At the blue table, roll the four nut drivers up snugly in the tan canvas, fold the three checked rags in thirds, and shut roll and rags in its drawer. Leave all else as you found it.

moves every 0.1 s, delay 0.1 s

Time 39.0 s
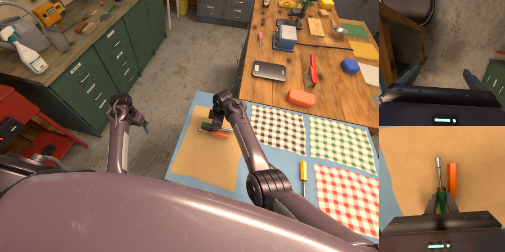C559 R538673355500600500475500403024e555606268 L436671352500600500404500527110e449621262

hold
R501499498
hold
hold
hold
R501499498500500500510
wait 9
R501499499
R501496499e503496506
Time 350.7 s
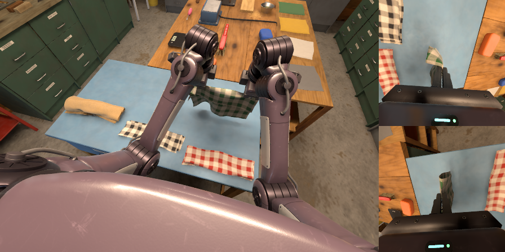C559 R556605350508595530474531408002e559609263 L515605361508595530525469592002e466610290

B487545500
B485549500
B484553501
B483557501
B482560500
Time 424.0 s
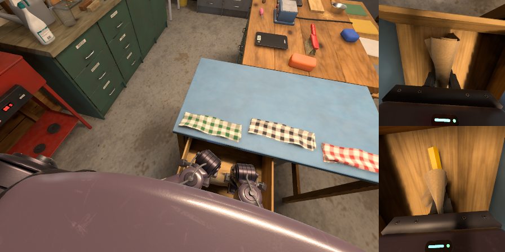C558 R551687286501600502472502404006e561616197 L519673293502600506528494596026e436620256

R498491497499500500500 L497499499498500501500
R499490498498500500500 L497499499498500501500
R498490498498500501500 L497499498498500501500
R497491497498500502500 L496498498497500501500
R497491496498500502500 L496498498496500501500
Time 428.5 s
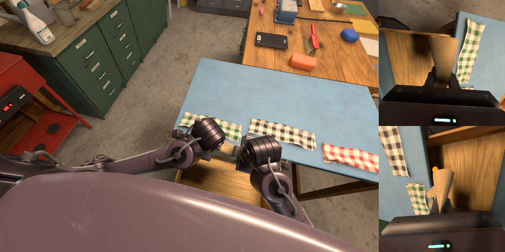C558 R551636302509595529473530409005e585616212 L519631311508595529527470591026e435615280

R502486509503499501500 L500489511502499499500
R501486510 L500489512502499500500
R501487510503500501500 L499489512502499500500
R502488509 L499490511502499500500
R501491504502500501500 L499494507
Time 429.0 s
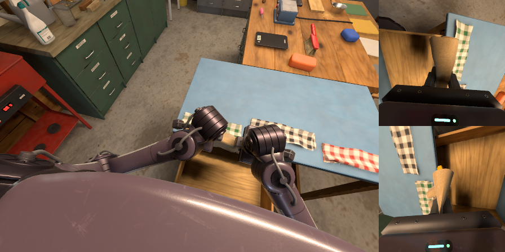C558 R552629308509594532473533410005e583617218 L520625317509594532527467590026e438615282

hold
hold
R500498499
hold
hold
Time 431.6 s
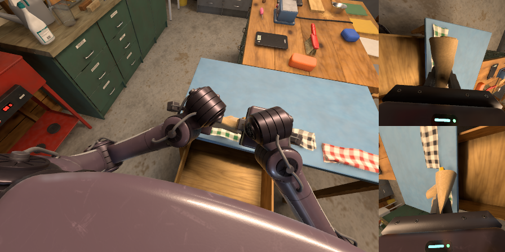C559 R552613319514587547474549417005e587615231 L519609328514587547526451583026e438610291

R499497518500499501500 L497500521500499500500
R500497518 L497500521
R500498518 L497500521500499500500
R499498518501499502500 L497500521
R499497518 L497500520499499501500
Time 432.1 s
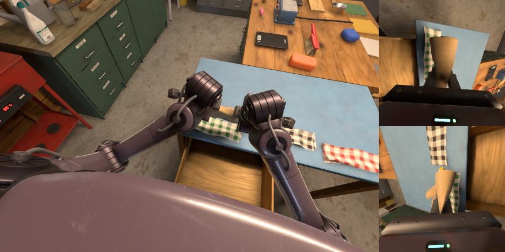C559 R551613330514588546475548416005e582616240 L519609339514588546526452584026e442612290

R500497518 L497499520
R500497518 L497499520
R499497518500499502500 L497500520
R499498518 L497500521500499500500
R500497518 L498499521
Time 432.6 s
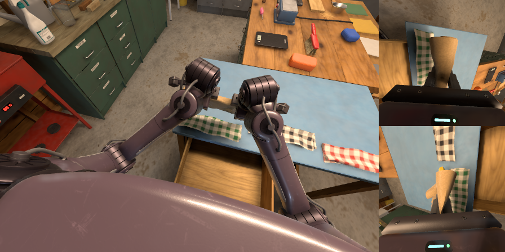C559 R551613340513588545474547415005e576615248 L518609348513588545526453584026e447612290

R501497518 L499499520500499500500
R502498518 L499499520
R502498518 L499500521500499500500
R502497518500499501500 L500500521
R503498518 L500500521500499500500
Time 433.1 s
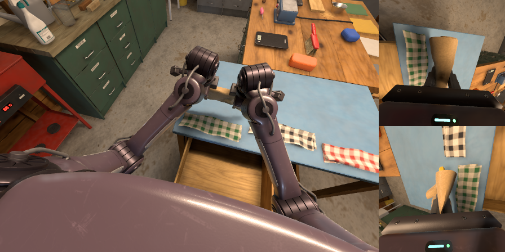C559 R551613352513589544474546415005e572613255 L519609360513589544526454585026e453612291

R503498518 L500500520
R503498518501500502500 L501500520500499501500
R504498517 L501499520
R504498518 L502499520500499500500
R505498518500499501500 L502500520
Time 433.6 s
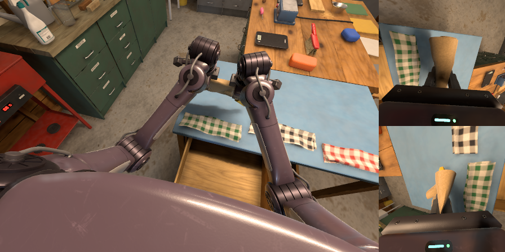C559 R553614362513589543474545415005e568609262 L521609371512589543526455585026e459609294

R505498517 L502500520500499500500
R505498517 L502500520
R505498518501499502500 L502500520500499500500
R505498518 L502500520
R505498517 L502500520500499500500
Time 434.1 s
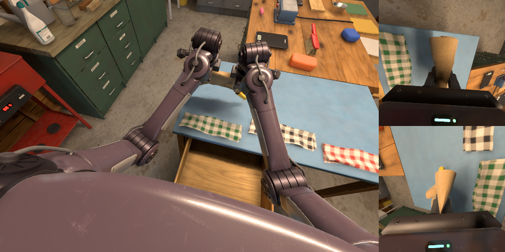C559 R555614373512590542474544414005e565605269 L523610382512590542526456586026e466605297

R505497517500499501500 L502500520500499500500
R505498518 L501500520
R505499518 L501501520500499501500
R505500516501500502500 L501502519
R505502514 L501504516500499500500
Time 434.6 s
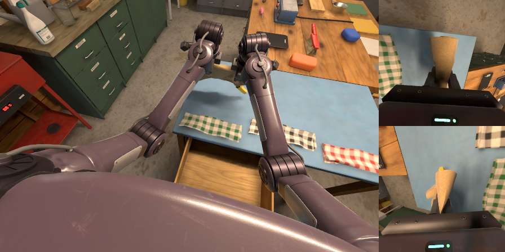C559 R558615383512591541474543413005e562599276 L525611392512590541526457587026e471599301

R504504512 L501507514
R503506509 L500507511
R502506506 L499508508
R502506503 L498508506
R502507502501499501500 L498508505
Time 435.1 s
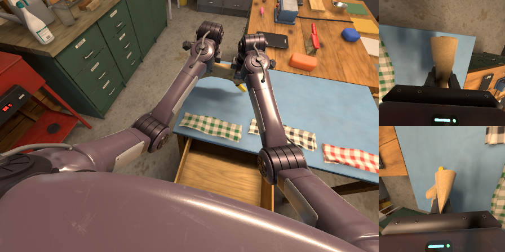C559 R559619389512591541473542413005e561595280 L527615398512591541526458587026e474596303

R502507502 L498509504
R502507502 L498509504
L498506502
R501499499
hold
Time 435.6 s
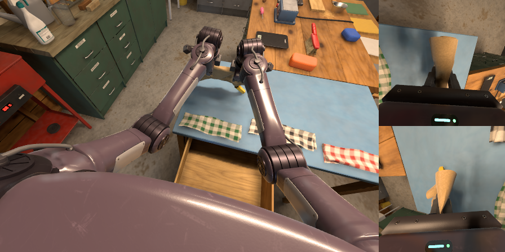C559 R559623391512591541474542413005e561594280 L527619400512591541526458587026e475596303

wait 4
R501497498
hold
R501498498 L498499501500499500500
R501501498 L498502501
R501503499500499502500 L497504501
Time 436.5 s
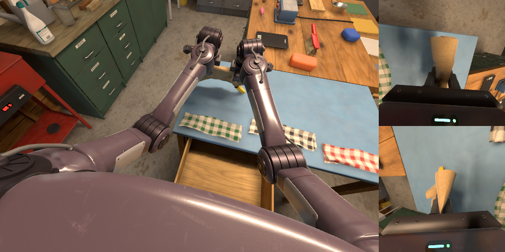C559 R559624391512591541474542413005e561594280 L527619400512591540526458587026e475596303

R501503499 L497504501500499501500
R501503499 L497504502499498501500
R501503498 L497504501
R501503498500499501500 L497504501500499500500
R501504498 L497505501
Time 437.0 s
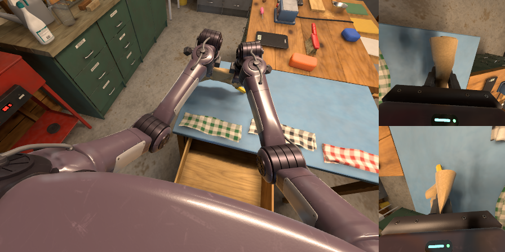C559 R559627391511591540474541413005e560594280 L527622400511591539526459588026e475596303

R501504498 L497505501499499500500
R501504498500500502500 L498504501
R501503499 L498503502
R501503499500499501500 L497504502
R501504498500499501500 L497504501500498500500
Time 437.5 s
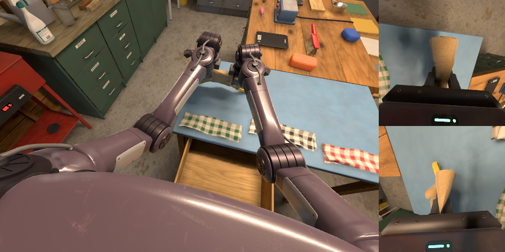C559 R559630392511592539474540412005e560594280 L527625401511592538526460588026e476595303

R501504498 L497504501
R501504498500499501500 L497504501500499501500
R501504498 L497504501499499501500
R501504498 L497504501
R501504498500500502500 L497504501
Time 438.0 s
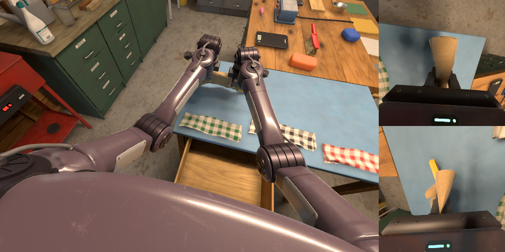C559 R559633392511592538474539412005e560593281 L527628401510593537526462589026e476595304

R500504497 L497504500
R500504497500499501500 L497504500500498500500
R501504497499499501500 L497504500499498500500e506493503
R501503497 L497504500499499500500
R501503497 L497504500499499501500
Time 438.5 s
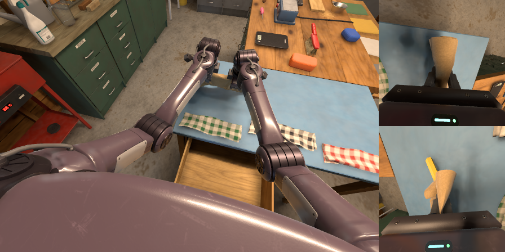C559 R559636392510593536474537411005e559593281 L527631401510593535525463589026e477595303

R500505496499499502500 L497505499499499501500
R500504496498499502500 L497504499499499501500
R500503496 L496504499499499501500
R500503496499500501500 L496504499499499500500
R500504496499500502500 L496505498498499500500
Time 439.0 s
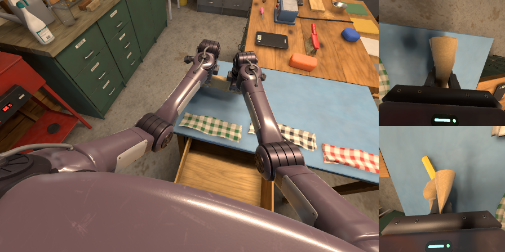C559 R559639391509594533474535410005e559593281 L527634400509594533526466590026e477594303

R500503496499500502500 L497505498498498501500
R501503496499500502500 L497504498
R501503496499499502500 L497504498499499501500
R500503496499499501500 L496505498
R500502496499500501500 L496504498499499501500
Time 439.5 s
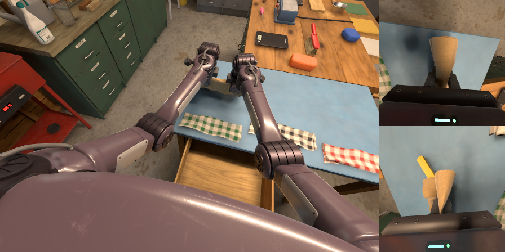C559 R558642390508595530474531409004e558592282 L526637399508595530526469592026e478594303

R500502495499500502500 L496504498498499501500
R500502495499500502500 L496504498
R500503495499499502500 L496505498499499501500
R500502496499499502500 L496505498499499501500
R500502495499500502500 L496504498498499501500
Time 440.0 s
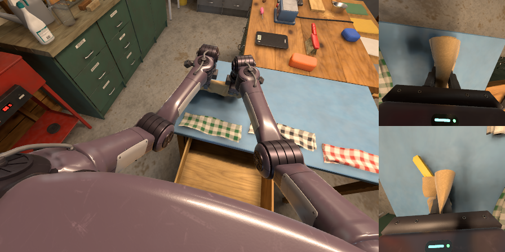C559 R558645389508596527474528408004e558591282 L526640398507596526526473592026e478594304

R500502495499500502500 L496504497
R500502495498500502500 L496504497499499501500
R500502495 L496505497498499501500
R500502494499499502500 L496504497498499501500
R500502494498499502500 L496504496498499501500
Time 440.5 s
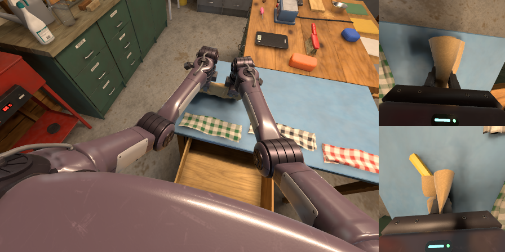C559 R557647387507597524473525407004e558591283 L525643397507597523527477593026e478593304

R500501494498500502500 L495504496498499501500
R500501494498500502500 L495504496498499501500
R500502493498500502500 L496504496498499502500
R500501493498499502500 L496505496498499502500
R500501493498499502500 L495504496498499501500
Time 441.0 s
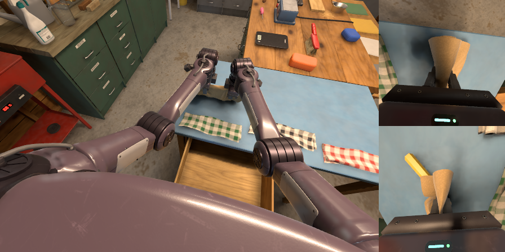C559 R557649385506598519473520406004e557590283 L525646394505598518527481594026e479593304

R499500494498500503500 L495504495498499501500
R499500494498500503500 L495504495498499501500
R500500493498500502500 L495504495498499502500
R500500493498500502500 L495504495498499502500
R500500493498500503500 L495504495498499501500
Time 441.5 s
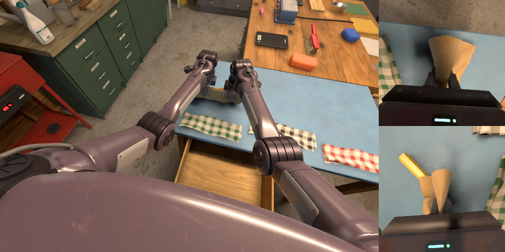C559 R556651383505599514473515405004e557589284 L524648392504599514527486595026e479593304

R500499495 L496503496498499501500
R501499496
hold
hold
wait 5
R500498497500500500500
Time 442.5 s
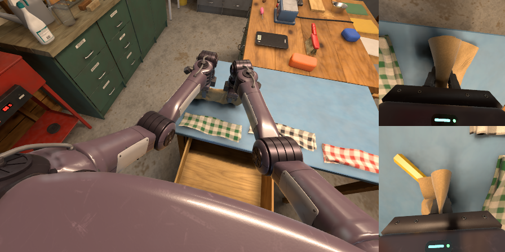C559 R555652382503599512473513405004e557590284 L524649391504599511527488595026e479593304

hold
hold
hold
R501498498500500502510 L497502499500499501507
R502498498499499503506 L497503499
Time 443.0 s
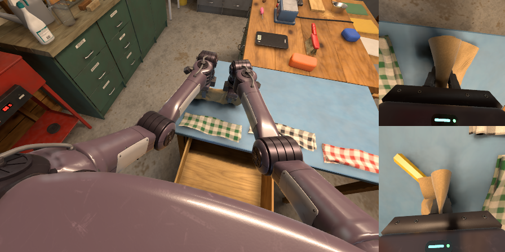C559 R555652382505599512472513405004e557589284 L524649391504599511527488596026e479593304

L498504499499499501500
R501498498500500502509 L497504499499499501509
R501498498499500502500 L497504499
R500500497499500501508 L499504499500500501510
R499500498499500501500 L499505498499500501500
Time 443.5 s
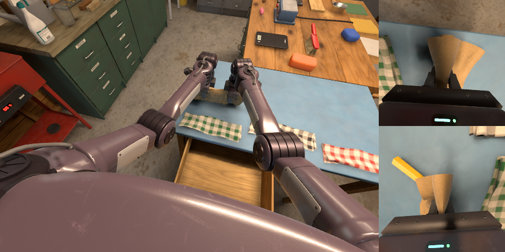C559 R556651382502600510473510404011e557587286 L523651391503600510527490596034e479592305

R499500498499500501521 L500502498
hold
R500497496 L499500498
hold
R501499497500500500514 L499499498500500500513
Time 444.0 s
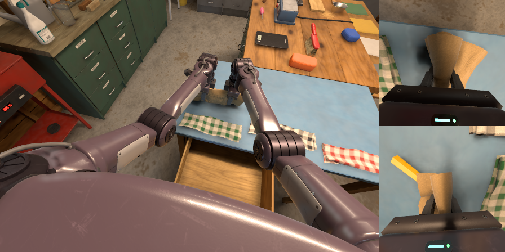C559 R555651382501600509473509404032e557586286 L523653391502600509527491596037e480590306

R500499498 L499500499
R500498498
hold
L499500498
hold
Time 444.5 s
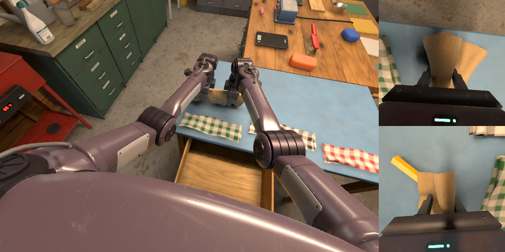C559 R555651382501600509473509404046e557586286 L523653391502600508527491596050e480590306

hold
R500498497
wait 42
R500498497500500500513 L499498498500500500512
hold
R500497497500500500526 L499498498500500500524
L499497498
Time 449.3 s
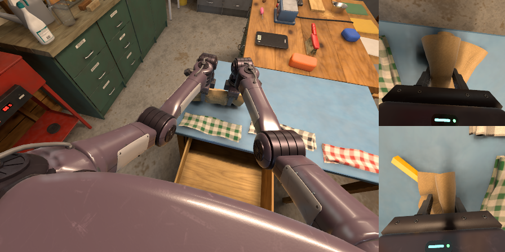C559 R555651382501600508473508404046e557586286 L523653391502600508527491596050e480590306

R500497497500500500540 L499497498500500500534
L499497498
R500497498
hold
R500498497 L499498497
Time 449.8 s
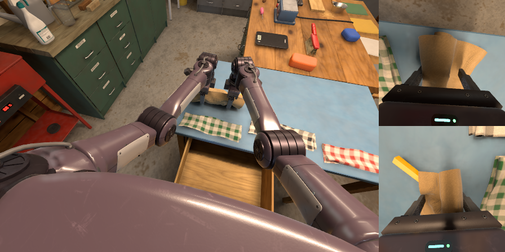C559 R555650382501600508473508404086e557585286 L523652391502600508527492596085e480590306

hold
hold
hold
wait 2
R501498496
R501498495
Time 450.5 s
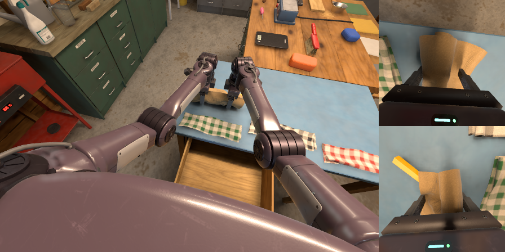C559 R555650382501600508473508404086e557586286 L523652391502600508527492596085e480590306

hold
hold
hold
R500490498502500499500 L499491497502500500503
R501481497503500499503 L499483497503500500500
R501478496503500499500 L498481498503500499500
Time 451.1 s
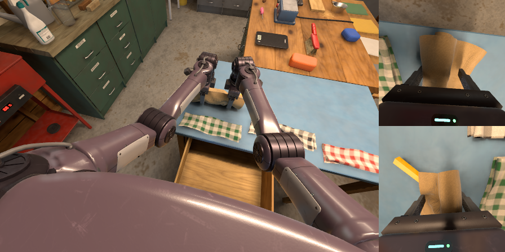C559 R556649381502600509473510404086e557588284 L523651391502600509527490596085e479592305

R501479497503500499504 L498481499504500499505
R503480498503500499500 L496482499504500499500
R507482497503500499500 L493483501503500499500
R516486496503500500500 L485487503502500500500
R526492495 L477490505
